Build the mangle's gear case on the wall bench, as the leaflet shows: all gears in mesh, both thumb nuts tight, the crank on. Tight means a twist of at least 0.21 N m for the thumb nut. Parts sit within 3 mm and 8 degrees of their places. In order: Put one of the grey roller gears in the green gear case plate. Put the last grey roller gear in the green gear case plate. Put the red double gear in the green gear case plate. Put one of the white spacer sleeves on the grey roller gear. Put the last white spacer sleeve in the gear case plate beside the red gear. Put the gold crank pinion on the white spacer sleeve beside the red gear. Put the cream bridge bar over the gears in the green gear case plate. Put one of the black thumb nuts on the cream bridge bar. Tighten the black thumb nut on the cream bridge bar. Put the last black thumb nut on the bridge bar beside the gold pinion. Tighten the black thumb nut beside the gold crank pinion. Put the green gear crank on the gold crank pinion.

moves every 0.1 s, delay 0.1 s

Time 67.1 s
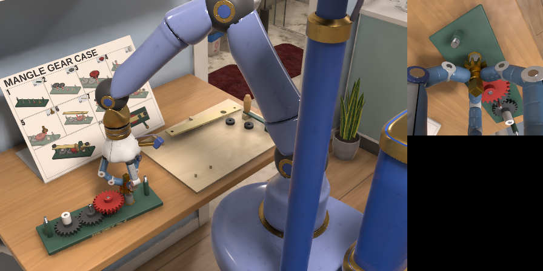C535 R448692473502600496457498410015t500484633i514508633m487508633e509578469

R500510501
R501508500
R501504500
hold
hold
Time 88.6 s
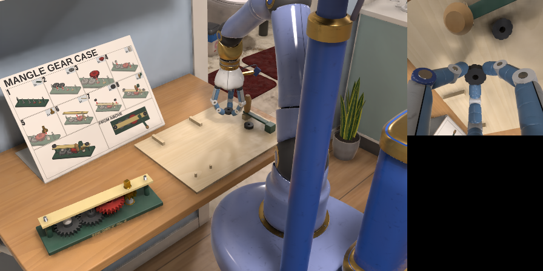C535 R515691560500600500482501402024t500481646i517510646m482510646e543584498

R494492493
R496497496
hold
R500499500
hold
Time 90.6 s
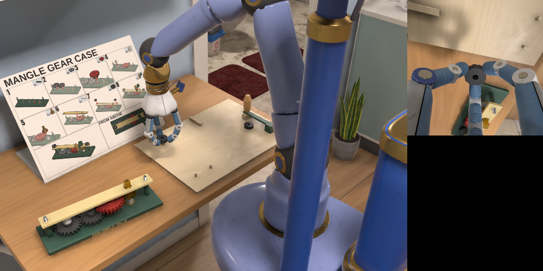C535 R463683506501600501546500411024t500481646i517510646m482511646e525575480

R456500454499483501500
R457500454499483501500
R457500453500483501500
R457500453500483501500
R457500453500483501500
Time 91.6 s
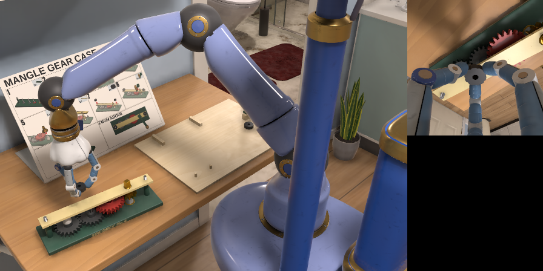C535 R417683458501600500589499455024t500481646i517510646m482511646e491592473

R468501465500488501500
R476500474500491501500
R485500483499494501500
R490500490499496501500
R495499495500498501500
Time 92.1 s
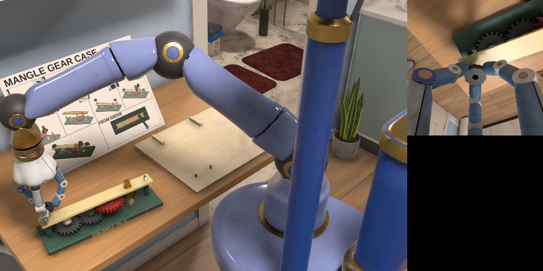C535 R405683446501600500595499470024t500481646i517510646m482511646e480601466

hold
hold
R500500501
hold
hold
R499504501
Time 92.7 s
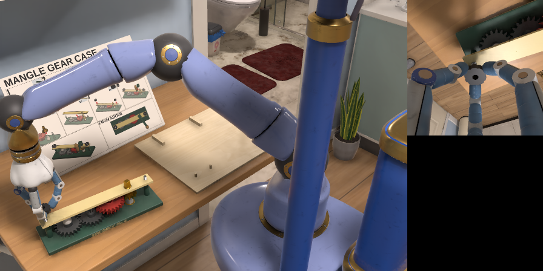C535 R404683445500600500595500470024t500481646i517510646m482511646e480601466

R498508501
R498508500
R499506499
R500506500
R500505500
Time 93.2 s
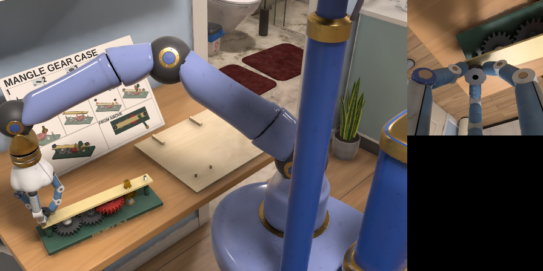C535 R404687445500600500595500470023t500481646i517510646m482511646e479603466

R500504500
hold
hold
R500498500
R500494500
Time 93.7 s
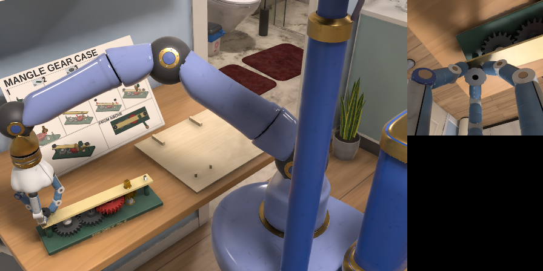C535 R404687445500600500595500470023t500481646i517510646m482511646e479603466

R500492500
R501492500
R500495500
R500498500
hold
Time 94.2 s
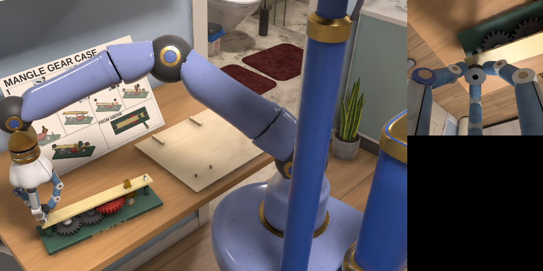C535 R403684445500600500595500470023t500481646i517510646m482511646e480602466

hold
R501504499
R501508498
R501508498
R500506499
R500506500
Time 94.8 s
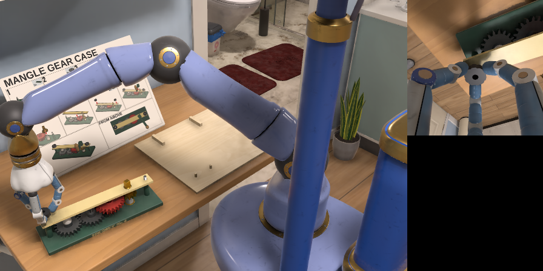C535 R404687445500600500595500470023t500481646i517510646m482511646e479603466

R500505500
R500503500i487492494m512491494
hold
hold
R500501500500524501500
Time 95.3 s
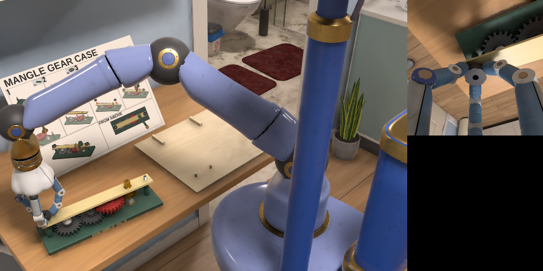C535 R404688444500600500594500467023t500481646i517510646m482511646e479604466

R500500500500549501500
R500499500501560500500
R499499499500560499500
R499499499500560500500
R499498499500561501500
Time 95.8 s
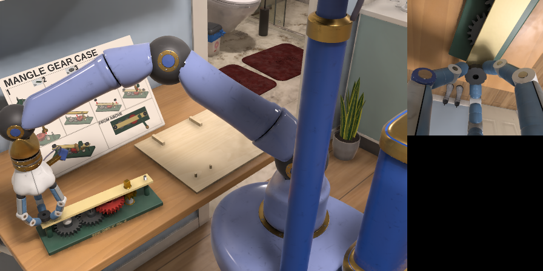C535 R404688445500600500526500403024t500481646i518509647m483511646e479600460

R500498499500560500500
R499497499500559500500i485494493m510491494
R499497499500559500500
R499497499500560500500
R499497499500560500500
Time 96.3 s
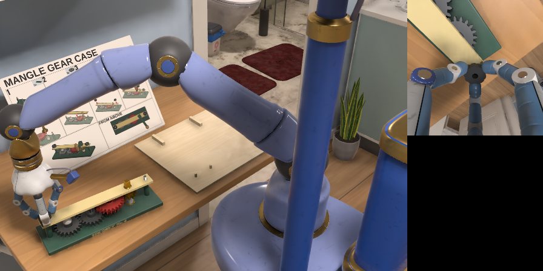C535 R404688444500600500419500441024t500480646i518509647m483510646e480598453

R499497499501561500500
R499497499501561500500
R499497499500560501500
R499497499500559501500
R499497499500560500500i488494494m512492494
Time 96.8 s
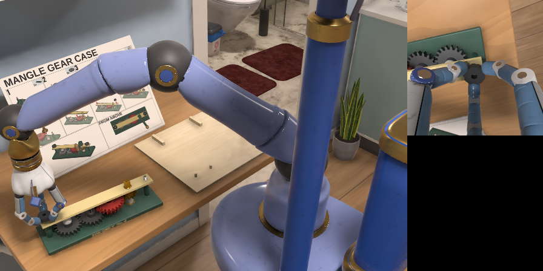C535 R404688444500600500407500536024t500480646i516509646m481509646e480597446

R499497499500560500500
R500497499501559500500
R500497499501560500500m514493493
R500497499500560501500
R500497498500560501500
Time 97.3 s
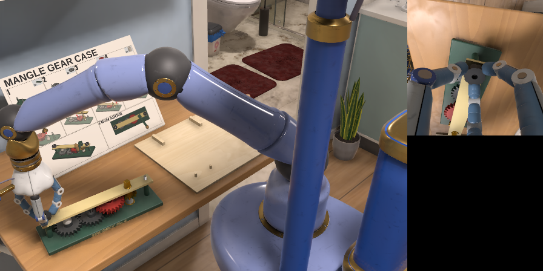C535 R404688445500600500490500600024t500481646i516510646m481510646e480597439

R500497498500560500500e501503483
R500497498500560500500
R500497498500560500500t500507497i490493495m510492495
R500497498500560500500t500502499i496497498m503497498
R500497498500556500500t500499500i499500500m499500500
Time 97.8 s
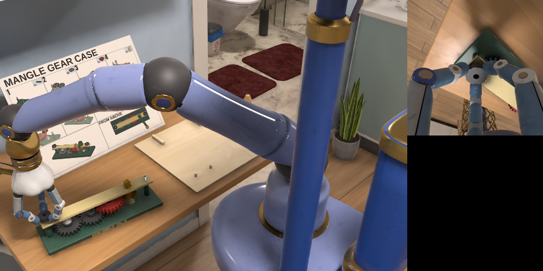C535 R404688445500600500584500554024t500482646i518511647m482512646e480599431

R500498498500536500500t500498500i500501500m498500500
R500499498500514500500t500497500i499501499m497500500
R501499499t500497500i499501499m497501500
Rt500496500i500502498m497502500
Rm498501500
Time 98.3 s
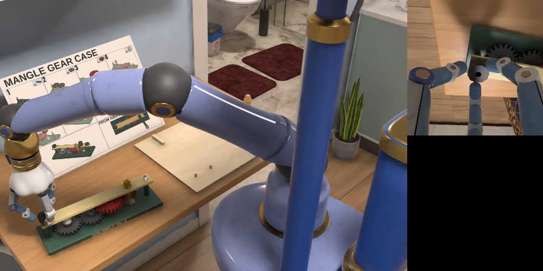C535 R404687444499600500597501524032t500478646i522512648m479513646e480599429

R500500500500493500500i499502498
R500499500500471500500
R500498501500450500500i498501499
R500497501500441500500i499500500
R500497500500441500500i500499501
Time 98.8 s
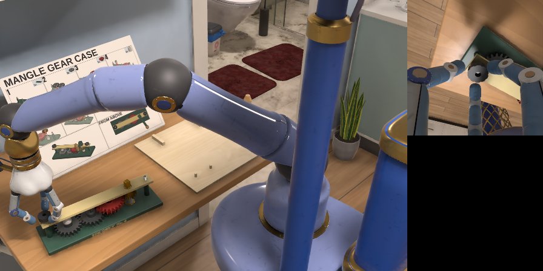C535 R404687444500600500566500575034t500476646i521514646m478513646e480598433

R501498500500441500500t500499500i501499501
R501499501500440500500
R500500501500441500500t500499500
R500500500500441500500
R500500500500441500500
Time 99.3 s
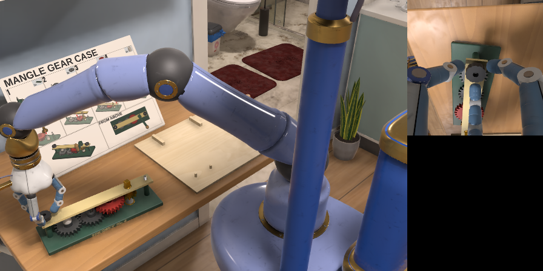C535 R404687444500600501463499593035t500475646i522513647m478513646e481597440

R500500501499441500500
R500500501499440500500t500499500
R500500501500440500500
R501499500500441500500
R501499500500441500500
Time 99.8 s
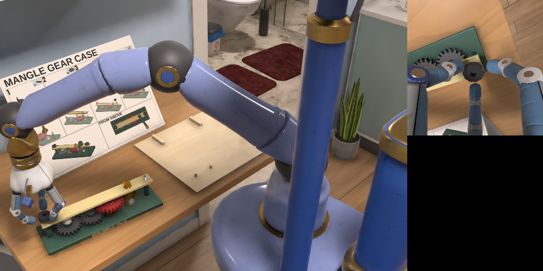C535 R404687444499600500400499509036t500474646i522513647m478513646e481597447

R500500501500441500500
R500500501500441499500
R500500500500441499500
R500500500500441500500
R500500500500441500500
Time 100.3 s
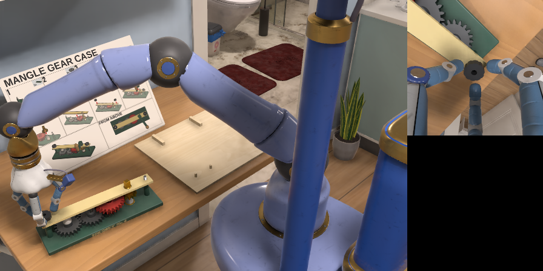C535 R404687444500600500445500416036t500474646i522513647m478513646e480598454

R501500501500440500500
R501500501499440500500
R500500500499440500500
R500501500500441500500
R500502500500441500500t500503500i497497500m503498500
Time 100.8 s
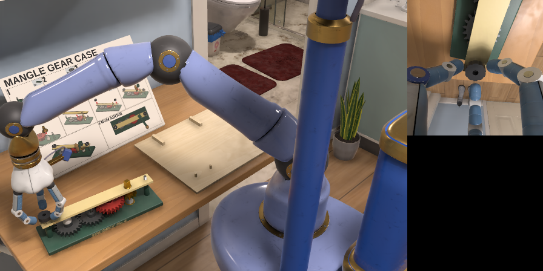C535 R404687444500600500560500420036t500474646i522513647m478513646e480601461

R501502501500441500500t500508500i496497500m504498500
R500502500500447500500t500506501i496497500m504498500
R500501500500463500500i495497500m504498500
R500501500500488500500t500499500i499500500m504497500
R500500500500522500500t500504499i496497498m504498499
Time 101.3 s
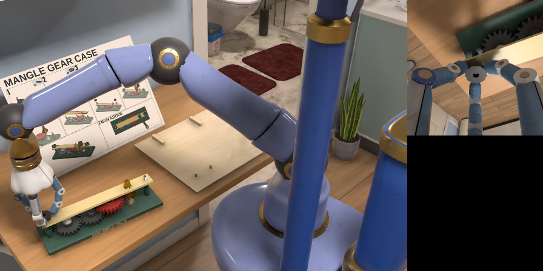C535 R404687444500600501595500470027t500479647i519511648m481511647e479603465

R500500499500549500500t500508497i491494496m509496496
R500500500500560501500t500510496i488493494m510494495
R500499499500561501500t500510495i486494493m511492494
R500499499500560500500t500510495i484494492m511491494
R500499499500561500500
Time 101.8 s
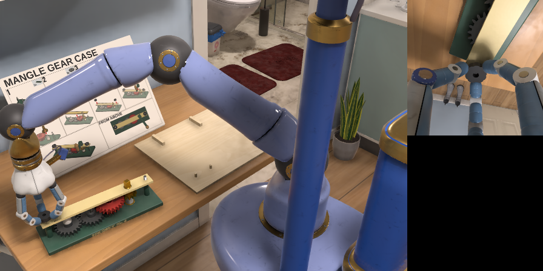C535 R404688444500600500526500403024t500481646i519509646m483511646e480600460

R500499499500561500500t500511495
R500499499500561500500i485495493
R499499499500561500500
R499499499500561500500
R499499499500560500500
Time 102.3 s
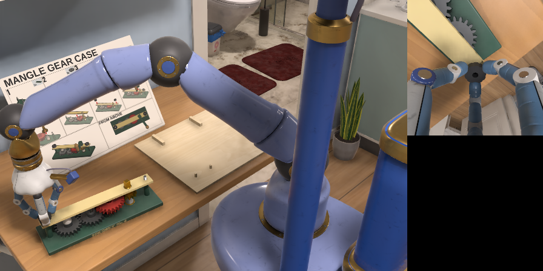C535 R404688445500600500425500434024t500480646i518509646m483510646e480598453

R499499498500560500500
R499499498500560500500
R499499498500561500500
R499499499500561500500i487495494
R499499499500561500500
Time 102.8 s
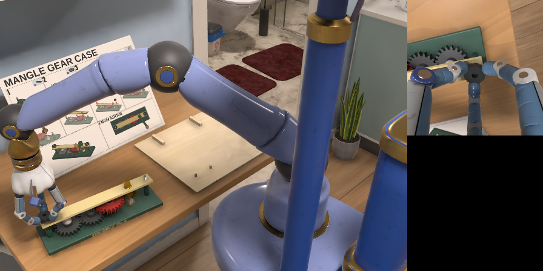C535 R404688445500600500408500538024t500480646i517510646m482509646e480597446

R499499499500561501500
R499499498501560501500
R499499498500560500500i489494495m514493493
R499499498500561500500
R499499499500561500500
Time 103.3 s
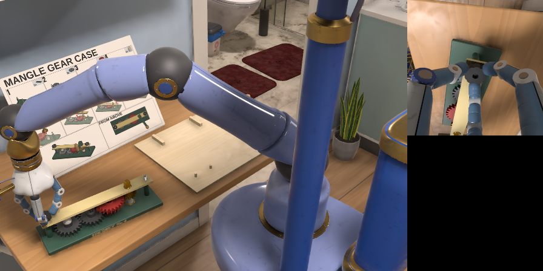C535 R404688444500600500494500600024t500482646i517511646m481511647e480597439

R499499499500561500500i489492494e500503482
R499499499500560500500
R500499498500560500500t500506497i492495496m509494495
R500499498500560500500t500501499i497499499m502498499
R500499498500553500500t500499500i499500500m498499500
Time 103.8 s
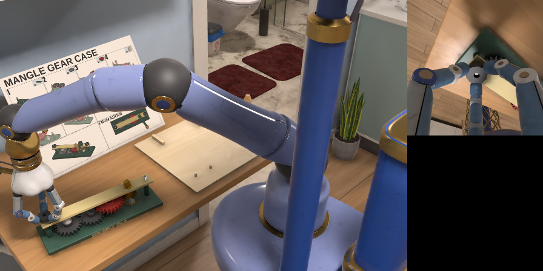C535 R404688445500600500587500550025t500482646i519511647m483512646e480599431

R500499498501531500500t500498500i499501500m497500500
Rt500497500i499501499m497500500
R501500499500501500500t500497500i499502499m497501500
R501500500t500496500i500502498
R500500500500498500500i499502499m498501500
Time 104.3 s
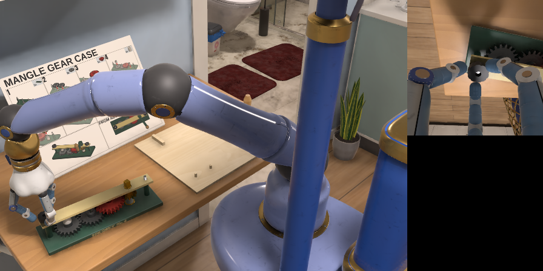C535 R404688444499600500597501525033t500477646i522513647m479513646e480600429

R500499500500480500500i499502499
R500498500500458500500
R501497501500444500500
R500497501500440500500
R500498501500440500500t500499500i500499500
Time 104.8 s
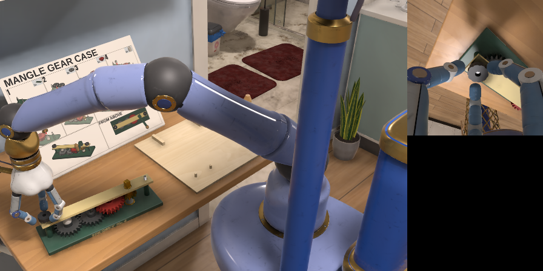C535 R404687444500600500556500583034t500476646i521515646m478513646e480598434

R500499500500440500500i501498500
R501500500500440500500
R501500501500441500500t500499501i501499501
R500500501500441500500
R500500500500441500500
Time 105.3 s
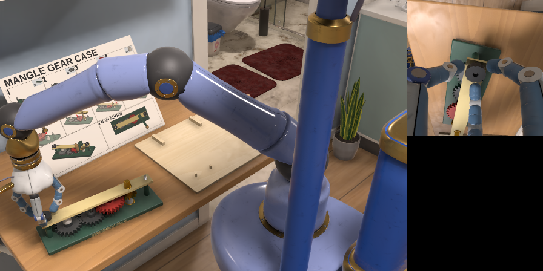C535 R404687444499600500443499582036t500474647i523513647m478513646e481597441

R500500500500441500500
R500499501500440499500
R500499501500440499500
R500500500499440500500
R501500500499441500500
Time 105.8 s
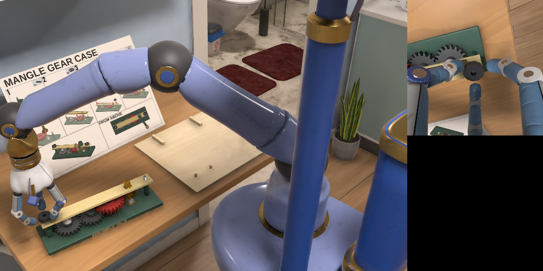C535 R404687444500600500400500497036t500474647i523513647m478513646e480597448

R501500501500441500500
R500500501500440500500
R500500500500440500500
R500500500500440500500
R500500500500440500500
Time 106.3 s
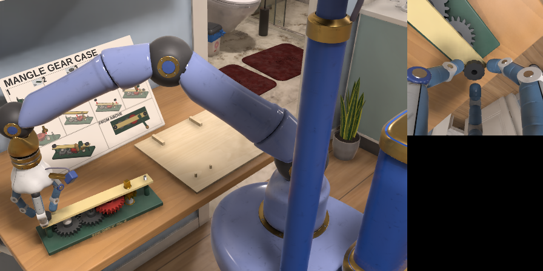C535 R404687444500600500457500410036t500474647i523513647m478513646e480598455

R500500500500440500500
R501500501500440500500
R501501501500440500500
R500501500500441500500t500502500i498499500m501499500
R500502500500441500500t500505500i495497500m504497500
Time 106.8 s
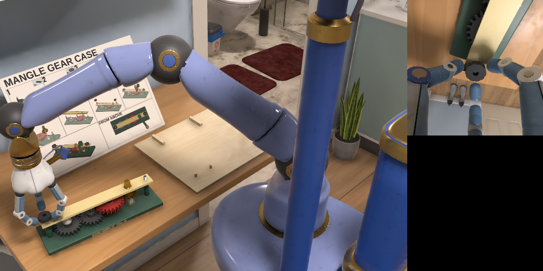C535 R404687444500600500560500420035t500475647i523513647m478513646e480601462

R500503500500441500500t500505500
R501502501500456500500t500505500i495497500m504498500
R500500500500477500500t500505500i499499499m504498500
R500500500500510500500t500502499i497498498m503499499
R500500500500540500500t500506497i492495496m509496496
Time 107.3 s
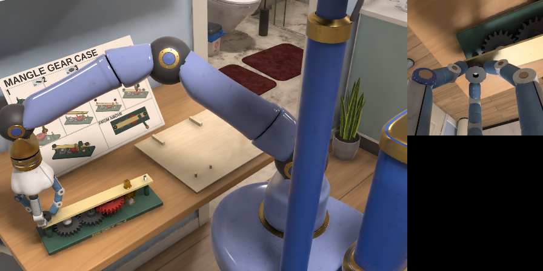C535 R404688444500600500593500464027t500480647i519511647m481511647e479603465

R500500500500557500500t500509495i486492493m513492493
R500499499500561500500t500511495i484492493m513491493
R500499499500561500500
R500499499500561500500i484494493
R500499499500560500500m512493494
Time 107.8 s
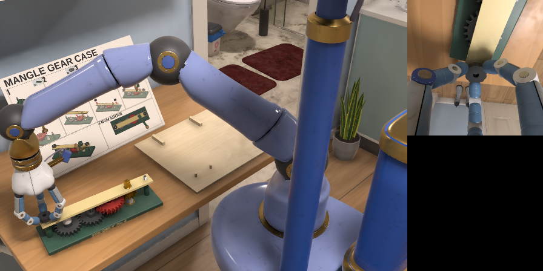C535 R404688444500600500512500401024t500480646i519510647m482510646e480600459

R500499499500560500500
R500499499501561500500
R499499498501560500500
R499499498500560500500
R499499498500561501500
